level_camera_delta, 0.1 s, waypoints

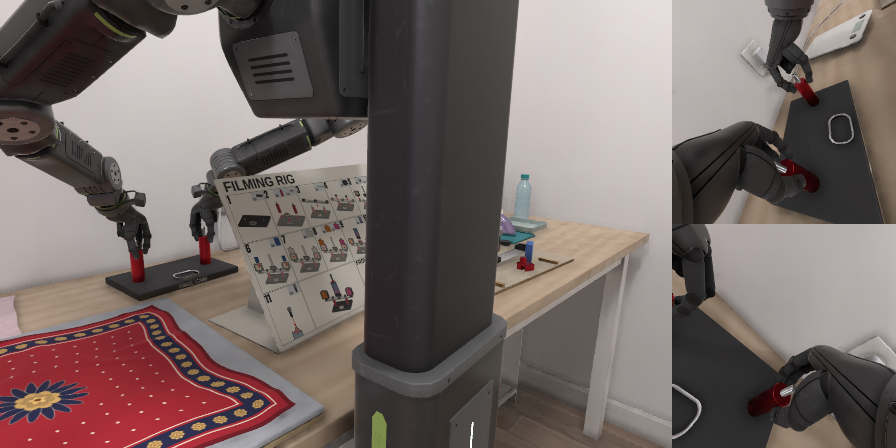R -323 274 1064, -1 100 0, -73 0 68, 24, tips 7 20 104, 21 57 105, 6 57 106, -9 36 47, -18 35 43. L -431 273 934, 0 100 0, -5 0 -100, 22, tips 20 -23 104, 21 -58 105, 2 -57 105, -8 -36 47, -18 -35 43. Base. Camera 356, 0 22 98, 100 -1 0

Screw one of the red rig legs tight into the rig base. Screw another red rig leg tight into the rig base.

R500500500500475500505t501497500i500503500m500504500r500500500l500500500 L501501500499475500504t500502500i500497500m500497500r500501501l501501500 B500500500
